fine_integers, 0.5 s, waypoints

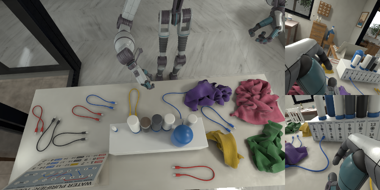R 549 -232 96, 1 65 -76, 100 5 6, 12, tips 24 35 133, 26 81 135, 8 54 93. L 470 298 357, 24 -79 -56, -97 -17 -18, 12, tips 24 -36 133, 26 -81 135, 9 -55 93. Base. Camera 1052 -279 970, -43 -3 -90, 4 100 -5
54864,-23228,9577,-17601,-18823,-7076,1160,2428,3547,13329,2615,8058,13531,841,5435,9327,46975,29785,35650,17863,-16419,11067,1165,2395,-3570,13318,2582,-8083,13530,877,-5468,9251,0,0,0

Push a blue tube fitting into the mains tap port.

59245,-8916,4588,-19005,-20205,-4334,1158,2401,3464,13349,2634,8088,13482,841,5440,9335,46959,29797,35689,17856,-16418,11086,1274,2329,-3613,13349,2550,-8052,13524,877,-5472,9264,1,-15,1
